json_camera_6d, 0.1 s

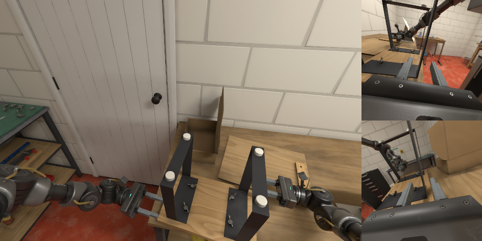R 314 258 704, -95 -18 24, 30 -50 81, 44. L -82 312 631, 95 18 -24, -30 65 -70, 46. Base. Camera 723, 0 -80 -60
{"right": {"position": [0.314, 0.258, 0.704], "rotation": [0.028, -0.844, -0.536, 0.301, -0.504, 0.810], "gripper": 0.044}, "left": {"position": [-0.082, 0.312, 0.631], "rotation": [-0.027, -0.741, -0.671, -0.302, 0.646, -0.702], "gripper": 0.046}, "base": [0.000, 0.000, 0.000]}

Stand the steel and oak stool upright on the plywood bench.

{"right": {"position": [0.314, 0.258, 0.704], "rotation": [0.027, -0.844, -0.536, 0.302, -0.504, 0.809], "gripper": 0.044}, "left": {"position": [-0.082, 0.312, 0.631], "rotation": [-0.026, -0.741, -0.671, -0.301, 0.646, -0.702], "gripper": 0.046}, "base": [0.000, 0.000, 0.000]}
